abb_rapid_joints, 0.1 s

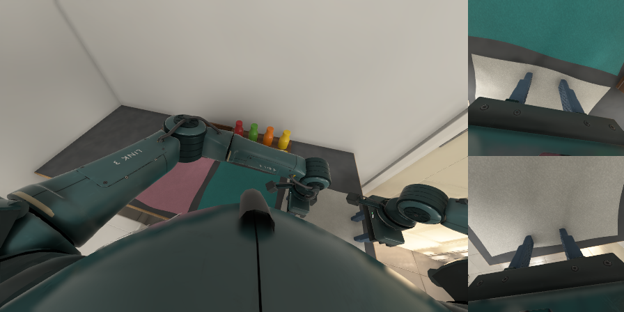R joints 28 89 -65 130 62 -64 -31, 265 -359 15, 1 -1 -100, 98 -19 1, 50. L joints 72 -14 -104 80 -106 78 -4, 314 -157 15, 1 0 -100, 98 -19 1, 50. Torso joints 503. Base. Head 6 52. Camera 104 8 529, 62 6 -78, 10 -99 0
T_ROB_R: MoveAbsJ [28.1,88.6,-64.9,129.8,62.4,-63.6,-31.2], vmax, fine, tool0;
T_ROB_R: g_MoveTo 50.0;
T_ROB_L: MoveAbsJ [72.4,-13.8,-103.7,79.9,-105.9,78.1,-3.7], vmax, fine, tool0;
T_ROB_L: g_MoveTo 50.3;
Set_torso [503.0];
Set_base [0.0,0.0,0.0];
Set_head [5.8,51.6];

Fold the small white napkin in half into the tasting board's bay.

T_ROB_R: MoveAbsJ [27.8,88.2,-65.1,129.2,62.0,-63.2,-31.3], vmax, fine, tool0;
T_ROB_L: MoveAbsJ [72.0,-14.0,-104.0,79.4,-106.0,77.8,-4.0], vmax, fine, tool0;
